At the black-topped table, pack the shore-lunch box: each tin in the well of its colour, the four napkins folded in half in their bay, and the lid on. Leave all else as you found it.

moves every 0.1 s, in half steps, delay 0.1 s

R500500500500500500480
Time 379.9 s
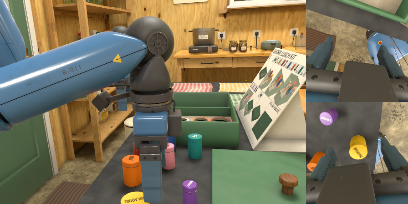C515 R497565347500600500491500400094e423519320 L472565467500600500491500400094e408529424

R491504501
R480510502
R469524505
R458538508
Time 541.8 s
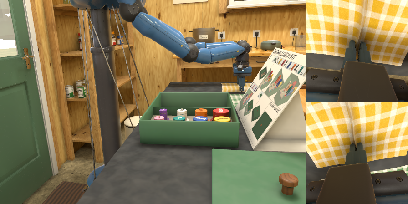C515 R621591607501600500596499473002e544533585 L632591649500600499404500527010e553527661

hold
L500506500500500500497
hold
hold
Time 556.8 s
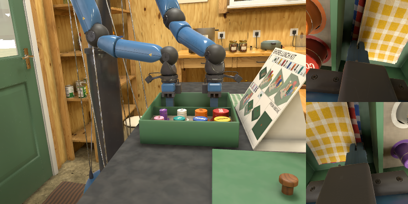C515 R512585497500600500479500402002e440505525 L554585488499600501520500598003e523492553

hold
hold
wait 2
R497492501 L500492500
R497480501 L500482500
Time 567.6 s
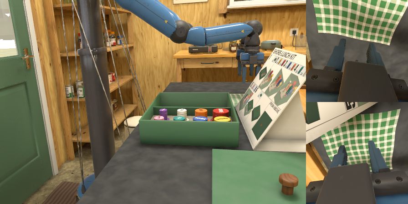C515 R607565537500600500402500520046e527506534 L615565579500600500402500520046e542507610

R499540502e500540500 L498540499e498542499
R499540502e500540500 L500540500e500542500
R498540499e500542500 L500540500e500542500
R498538499e500540500 L499538502e500542500
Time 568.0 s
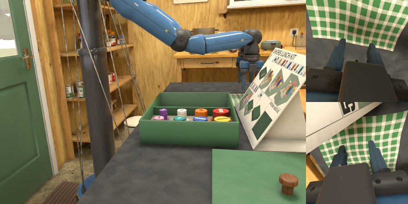C515 R607574537500600500402500520046e527515534 L615574579500600500402500520046e542516610

R500538500e500538500 L499538502e500540500
R500538500e502538501 L500538500e500540500
R500534500e500540500 L500534500e500540500
R500524500e500540500 L500524500e500540500
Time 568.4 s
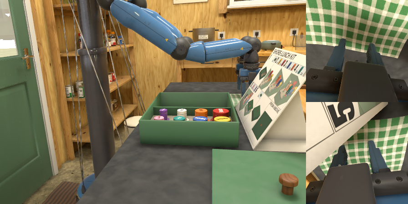C515 R607584537500600500402500520046e527524534 L615584579500600500402500520046e542525610

R498514499e500524500 L500514500e500526500
hold
hold
hold
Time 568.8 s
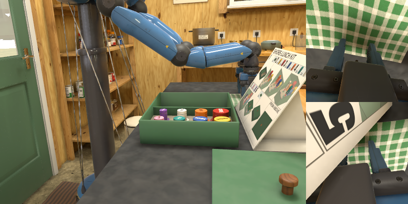C515 R607587537500600500402500520046e527530534 L615587579500600500402500520046e542531610

hold
hold
R499510502
R497518503
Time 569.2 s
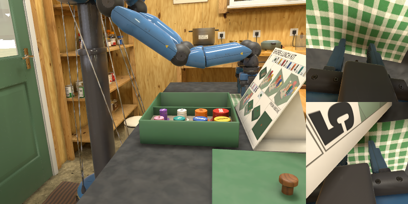C515 R607587537500600500402500520046e526530534 L615587579500600500402500520046e542531610

R497518503
R499514502
R500510500
R498508499
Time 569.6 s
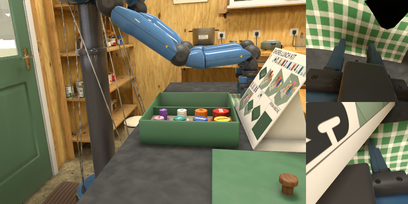C515 R606591538500600500402500520046e526530535 L615587579500600500402500520046e542531610

hold
hold
R498508499499500502497
hold
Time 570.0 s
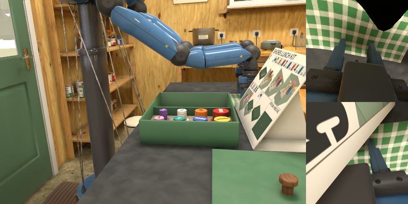C515 R606591538500600500402500520046e526530535 L615587579500600500402500520046e542530610

R498508499500500500500
R498508499500500500497
hold
R500508500500500500497
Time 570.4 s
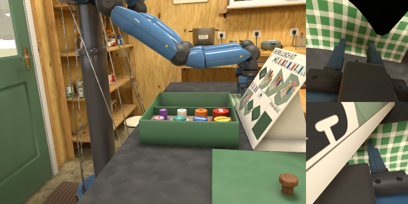C515 R606591538500600500402500520042e526530535 L615587579500600500402500520046e542531610

hold
R500508500500500500497
hold
R500508500500500500497
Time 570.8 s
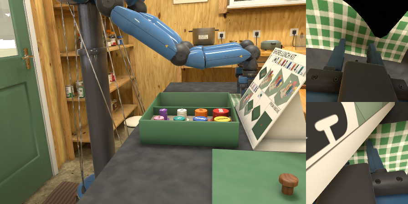C515 R606591538500600500402500520039e527530535 L615587579500600500402500520046e542531610

hold
R498508499500500500497
hold
R500508500500500500497
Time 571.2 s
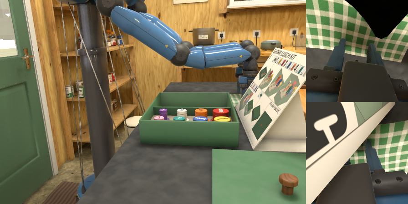C515 R606591538500600500402500520035e526530535 L615587579500600500402500520046e542531610

hold
R500508500500500500497
hold
R500508500500500500497
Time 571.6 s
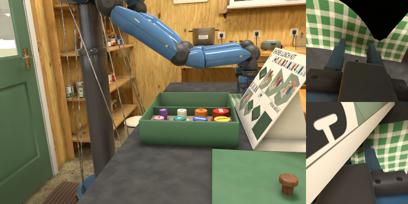C515 R606591538500600500402500520031e527530535 L615587579500600500402500520046e542531610

hold
R500508500500500500497
hold
R498508499500500500497
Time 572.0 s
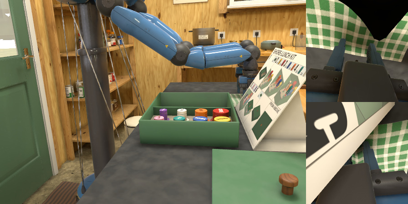C515 R606591538500600500402500520027e527530535 L615587579500600500402500520046e542531610

hold
R500508500500500500497
hold
R500508500500500500497
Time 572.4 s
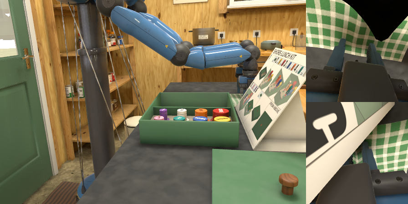C515 R606591538500600500402500520023e526530535 L615587579500600500402500520046e542531610

hold
R501508498500500500497
hold
R500508500500500500497
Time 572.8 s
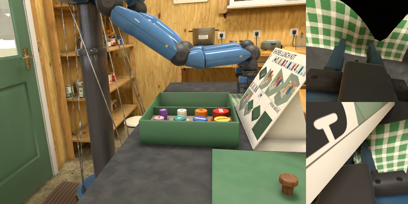C515 R606591538500600500402500520019e527530535 L615587579500600500402500520046e542531610

hold
R498508499500500500497
hold
R501508498500500500497
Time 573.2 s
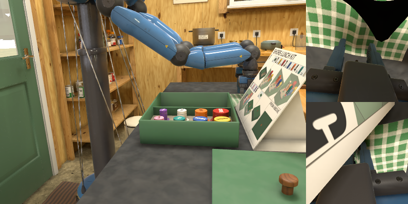C515 R606591538500600500402500520015e526530535 L615587579500600500402500520046e542531610

hold
R500508500500500500497
hold
R501508498500500500497
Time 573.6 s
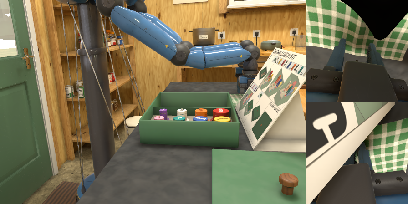C515 R606591538500600500402500520012e527530535 L615587579500600500402500520046e542531610

hold
R498508499500500500497
hold
hold
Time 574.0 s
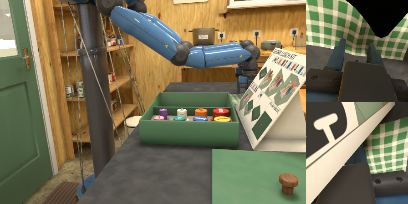C515 R606591538501600500402501520002e526530535 L615587579500600500402500520046e542531610

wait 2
L500508500
L500516500
L500518500
L501514498
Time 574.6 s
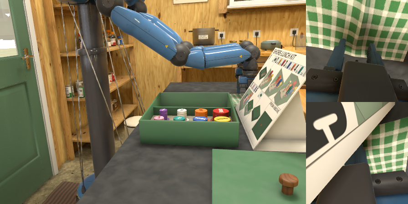C515 R606591538501600500402501520002e526530535 L615589579499600500402500520046e542531610

L500512500
L500508500
L500506500
hold
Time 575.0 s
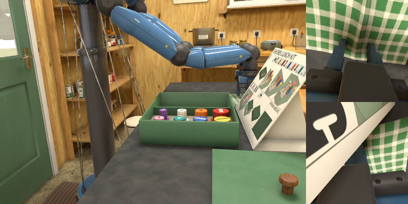C515 R606591538501600500402501520002e526530535 L615591579500600500402500520046e542531610

hold
L500506500500500500497
hold
hold
hold
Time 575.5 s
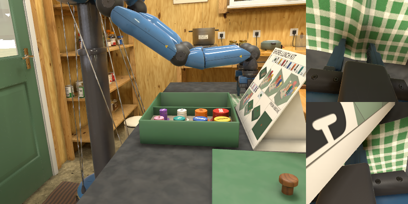C515 R606591538501600500402501520002e526530535 L615591579500600500402500520046e541531611

hold
L500506500500500500497
hold
L502506501500500500497
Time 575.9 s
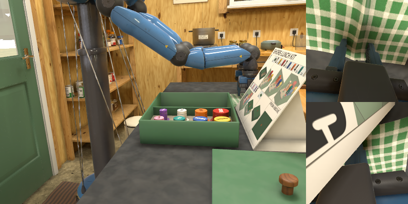C515 R606591538501600500402501520002e526530535 L615591579500600500402500520042e541531610

hold
L502506501500500500497
hold
L500506500500500500497
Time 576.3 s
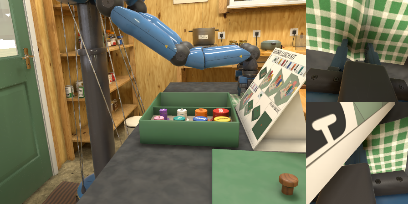C515 R606591538501600500402501520002e526530535 L615591579500600500402500520037e541531610

hold
L500506500500500500497
hold
L502506501500500500497
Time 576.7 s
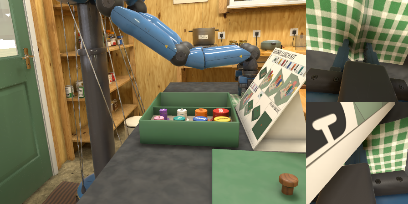C515 R606591538501600500402501520002e526530535 L615591579500600500402500520033e541531610

hold
L502506501500500500497
hold
L502506501500500500497
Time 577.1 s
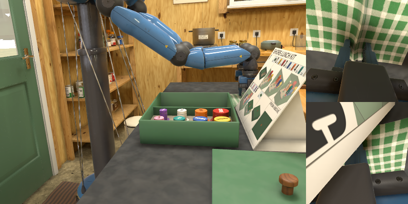C515 R606591538501600500402501520002e526530535 L615591579500600500402500520028e541531610

hold
L500506500500500500497
hold
L500506500499500502497
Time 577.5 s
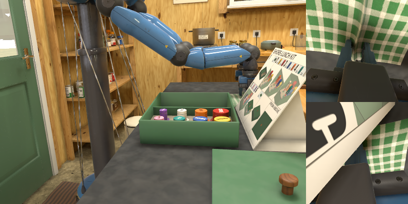C515 R606591538501600500402501520002e526530535 L615591579500600500402500520024e541531610

hold
L502506501500500500497
L500506500
L500506500500500500497
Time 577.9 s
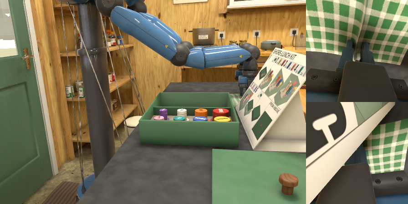C515 R606591538501600500402501520002e526530535 L615591579500600500402500520019e542531610

hold
L500506500500500500497
hold
L500506500499500502497
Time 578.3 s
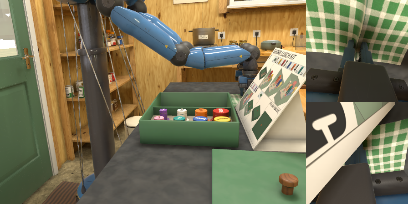C515 R606591538501600500402501520002e526530535 L615591579500600500402500520015e541531610

hold
L500506500500500500497
L500506500
L500506500500500500497
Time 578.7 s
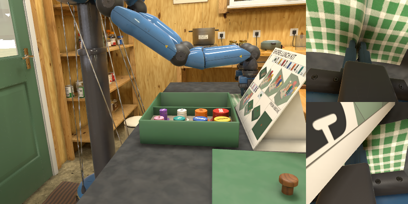C515 R606591538501600500402501520002e526530535 L615591579500600500402500520009e542531610

hold
L500506500500500500497
hold
hold
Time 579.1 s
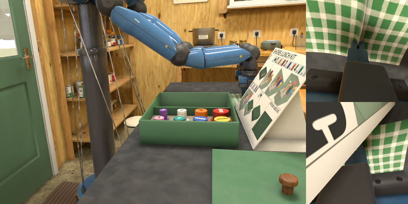C515 R606591538501600500402501520002e526530535 L615591579500600500402500520002e541531611

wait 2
R498506499 L500502500499500502507
R498498499e501490498 L500496500e502490501
R498486499e501478498 L500484500e500478500
R500472500e501468498 L500470500e500468500
R498460499e501462498 L498460499e500462500
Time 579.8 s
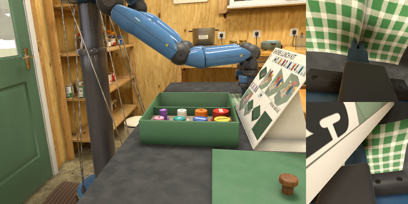C515 R606590537500600500402500520002e526528535 L615590579500600500402500520002e541529611

R498450499e500458500 L498452499e500458500
R500446500e500456500 L500446500e500458500
R500452500e500458500 L499452502e500458500
R500456500e500458500 L499456502e500458500
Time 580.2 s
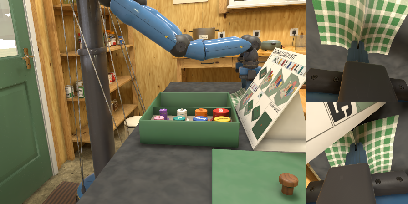C515 R606581537500600500402500520002e526519535 L615581579500600500402500520002e541520611

R500458500e500458500 L500458500e501458498
R500460500e500458500 L500460500e501458498
R498460499e500458500 L498460499e500458500
R498458499e500458500 L498458499e500458500
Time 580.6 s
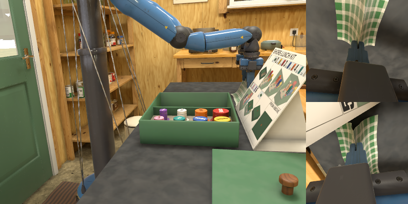C515 R606570537500600500402500520002e526509535 L615570579500600500402500520002e542510611

R500458500e500458500 L500458500e500458500
R499458502e502458501 L500458500e500460500
R499460502e500458500 L499460502e500460500
R500458500e500458500 L499456502e500458500
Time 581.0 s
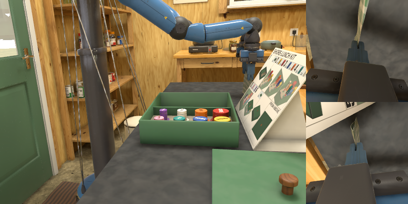C515 R606560537500600500402500520002e526500535 L615560579500600500402500520002e542501611

R498458499e500458500 L500456500e500458500
R498458499e500458500 L500460500e501458498
R498460499e500458500 L498460499e501458498
R500458500e500456500 L498456499e500458500
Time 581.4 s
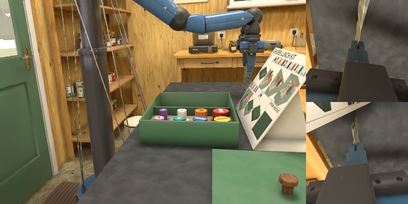C515 R606551537500600500402500520002e526491535 L615551579500600500402500520002e542492611

R500454500e502456501 L500456500e500458500
R500456500e502458501 L500458500e500458500
R500462500e500458500 L500462500e500460500
R500470500e500458500 L500470500e500460500
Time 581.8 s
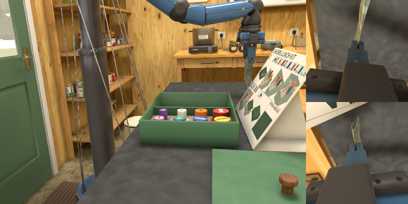C515 R606542537500600500402500520002e526481535 L615542579500600500402500520002e542482611

R498480499e500468500 L500480500e500470500
R498490499 L500490500
hold
hold
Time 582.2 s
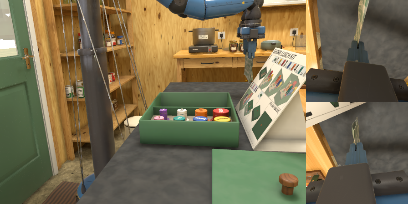C515 R606537537500600500402500520002e526475535 L615537579500600500402500520002e542476611

hold
hold
hold
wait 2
R494500500500496500497 L487500502500496500504
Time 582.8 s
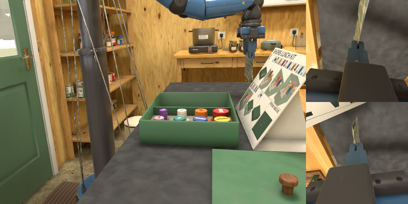C515 R606537537500600500402500520002e526475535 L615537579500600500402500520002e542476611

R485502502500492500500 L472502502500492500500
R470506501500486500500 L451504503502486501500
R463506499500480500504 L434504502502480501500
R455506496500478500500 L423508499500478500500
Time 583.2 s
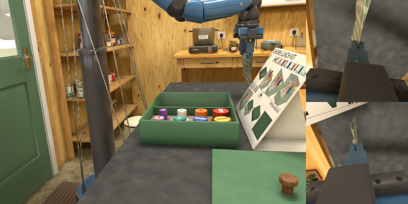C515 R603538537500600500401500514002e523479535 L609538579500600500401500514002e536482612

R456506494500478500500 L424508495500478500500
R463508491500478500500 L429508492500478500500
R472508489499476502500 L435508488500476500500
R480506490499474502500 L443508486499474502500
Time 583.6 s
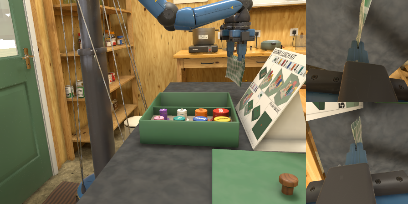C515 R594540536501600500400501497002e514488534 L593539579501600500400501497002e522493615

R487504489500474500500 L450506484499474502500
R490504491500474500500 L451504483500474500500
R490504491500474500500 L452504481500474500500
R489504488500474500500 L452504479500474500500
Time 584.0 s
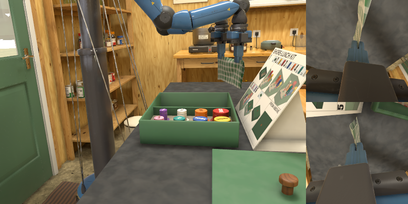C515 R591541534500600500403500477002e511490533 L581541575500600500403500477002e514498616

R489504488500474500500 L453504477500474500500
R487504488500474500500 L452504472499474502500
R487504489500474500500 L453506470499474502500
R488504490500476500500 L458506474500476500500
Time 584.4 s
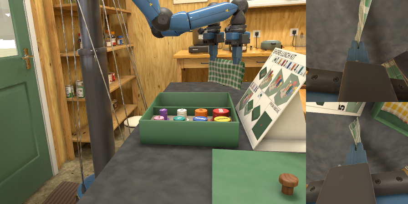C515 R588542531500600500409500458002e508492532 L570542570500600500409500458002e507501616

R490504493500480500500 L465504478500480500500
R493502496500486500500 L476500484500486500500
R494500498500492500500 L484502491500492500500
R498500499 L493502496
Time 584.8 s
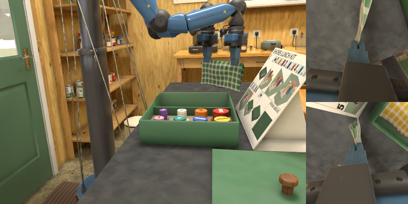C515 R586543530500600500417500444002e506493531 L563543565500600500417500444002e503502615

L498500499
hold
hold
hold
